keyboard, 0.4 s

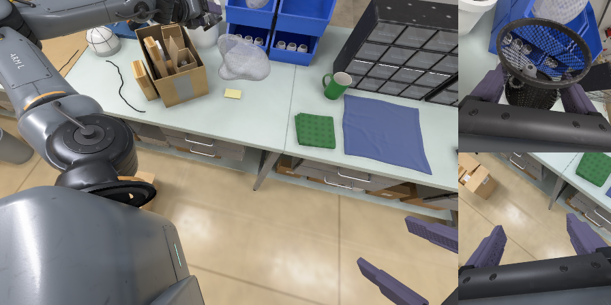R 241 299 -18, -27 83 49, 84 -5 54, 94. L -72 404 741, 63 46 63, 74 -60 -30, 81. Base. Camera 674, 0 91 41, 100 0 0

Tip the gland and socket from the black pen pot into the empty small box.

L> a57 r2 w65 k7 q11 l7 x10
